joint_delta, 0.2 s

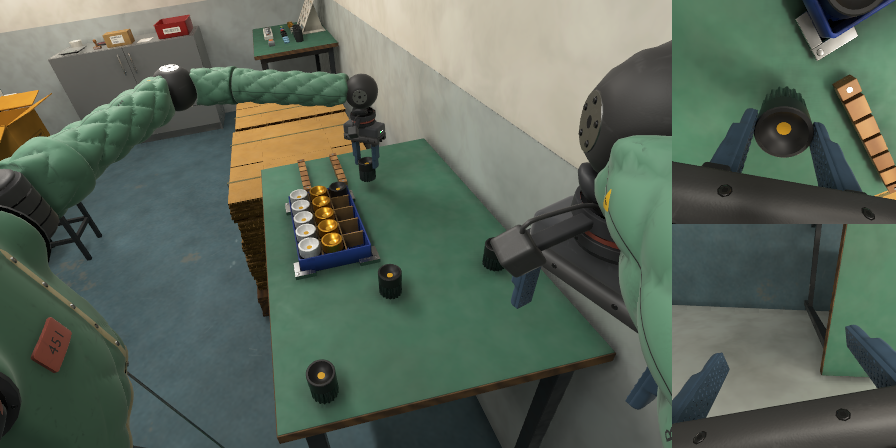R joints 113 67 -93 115 -75 102 -130, 654 -378 318, 0 0 -100, 0 100 0, 110. L joints 96 53 -101 88 93 -83 64, 865 404 84, 0 0 -100, -49 87 0, 49. Torso joints 574. Base. Camera 396 -490 638, 29 74 -61, 89 -44 -12

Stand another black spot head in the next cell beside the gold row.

L523514507545508476531490 B500500500
